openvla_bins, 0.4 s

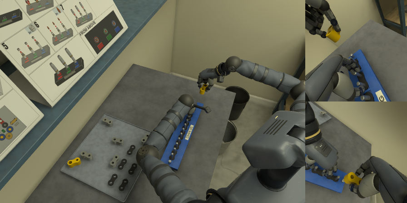R 268 -69 1281, -1 68 74, -85 -39 34, 8, tips 15 31 125, 15 63 126, 7 45 65, -10 42 58, -21 41 53. L 201 65 1307, -2 67 75, -40 68 -62, 38, tips 15 -19 124, 25 -72 125, 6 -73 126, -10 -42 58, -21 -41 53. Base. Camera 1056, 1 -68 -74

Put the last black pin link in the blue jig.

124 133 135 128 126 125 0 127 128 128 128 128 128 128 128 128 128 128 128 128 128 128 128 122 121 128 128 128 110 128 127 128 128 127 128 129 126 128 128 128 128 128 128 128 128 128 128
